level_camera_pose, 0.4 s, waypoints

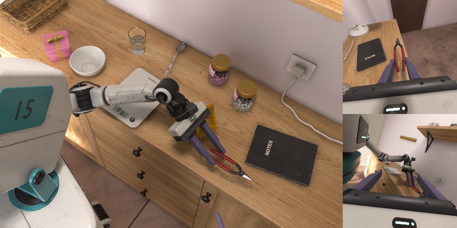R 58 871 206, -27 7 96, 93 -25 28, 128. L 152 1007 461, 60 62 -50, -64 0 -77, 39. Camera 1100, 1 86 52, 100 -1 0
R515718301473507596593475528128 L538752365560562450436500423039

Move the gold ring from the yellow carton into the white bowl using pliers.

L539750364564556447436500423037
